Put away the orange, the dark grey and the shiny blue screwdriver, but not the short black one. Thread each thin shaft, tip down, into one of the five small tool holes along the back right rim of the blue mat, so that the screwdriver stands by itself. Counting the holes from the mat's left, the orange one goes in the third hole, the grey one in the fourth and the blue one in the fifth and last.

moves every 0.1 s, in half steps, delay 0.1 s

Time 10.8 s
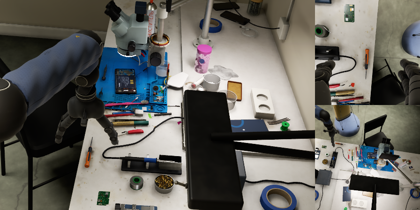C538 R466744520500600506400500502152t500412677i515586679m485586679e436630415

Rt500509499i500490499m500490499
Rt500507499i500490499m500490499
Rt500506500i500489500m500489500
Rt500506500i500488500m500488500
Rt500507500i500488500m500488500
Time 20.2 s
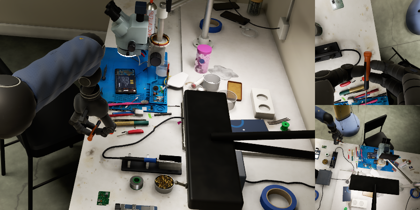C538 R471747533506599514406501535008t500484657i515514659m485513660e439631421

R542446580539582498500e492504488
R544460583545582502500e496512491
R544478585550580504500e499518494
R544490585553578507500
R544498585558574512500
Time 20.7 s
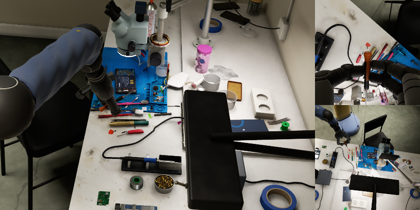C538 R483735555525590537453478585008t500484657i515514659m485513660e439632420

R546500584562570516500
R546502584565568519500
R544500585567564523500
R544502585570558526500e509548529
R546500584573554527500e510554537
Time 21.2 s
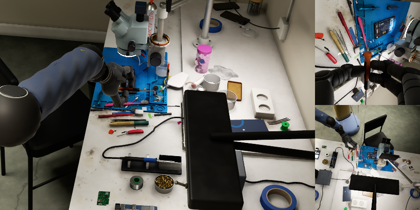C538 R496735579542569558515431571008t500484657i515514659m485513660e440641424

R546502584575550530500e511562543
R544502583578546533500e509572551
R542502580578538533500e507578556
R539504573578532533500e503588562
R534506562575526530500e499590562
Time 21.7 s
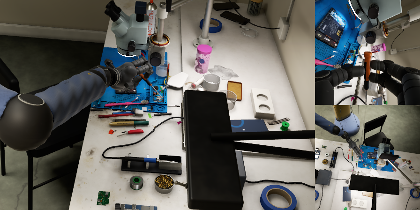C538 R508735601555540573557418502008t500484657i515514659m485513660e443656437

R527510551569520526500
R522514540557512521500
R518518531546508515500
R514518522534506507500
R508518518521504502500
